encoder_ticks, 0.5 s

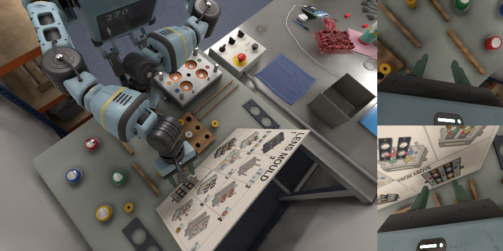R joints 120 13 -95 42 -99 65 -148, 772 -180 74, 43 0 -90, 0 -100 0, 58. L joints 113 -11 -84 69 68 -74 36, 537 -198 72, 30 -30 -91, -71 -71 0, 58. Torso joints 387. Base. Camera 837 -252 712, -29 27 -92, 57 82 6
3409,2200,966,2525,926,2793,362,58,3332,1924,1094,2831,2823,1206,2454,58,387,0,0,2048

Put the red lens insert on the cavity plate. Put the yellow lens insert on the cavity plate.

3408,2200,966,2522,926,2793,360,58,3332,1923,1094,2828,2823,1207,2453,58,387,22,-2,1954
